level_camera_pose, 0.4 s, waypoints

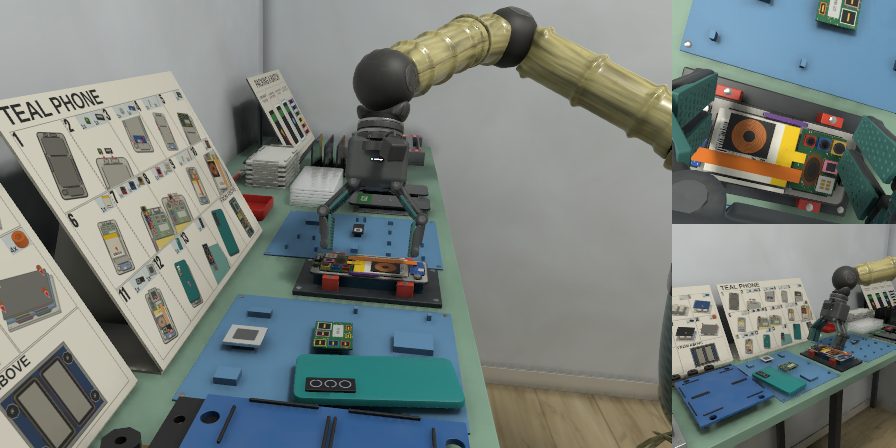R 57 277 681, -6 92 -39, -99 -1 12, 103. Camera 338, 1 34 94, 100 -4 0
R514569420494592461401499512103

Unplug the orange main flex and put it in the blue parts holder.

R519572426496594466401500511103
